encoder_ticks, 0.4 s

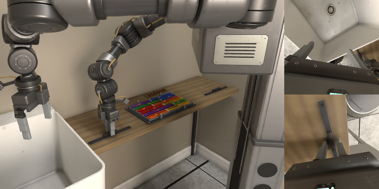R joints 65 13 -108 76 -61 -18 108, 474 -123 19, 0 0 -100, -70 71 0, 30. L joints 92 15 -112 70 -70 9 147, 608 177 225, 0 0 -100, 0 -100 0, 110. Torso joints 845. Base. Camera 200 752 597, 13 -91 -41, -99 -13 -2
2787,2196,818,2916,1352,1840,3274,30,3093,2217,770,2850,1253,2148,3719,110,845,0,0,2048

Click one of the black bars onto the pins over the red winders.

2781,2193,817,2906,1360,1840,3267,0,3093,2216,770,2850,1253,2148,3719,110,845,0,0,2048
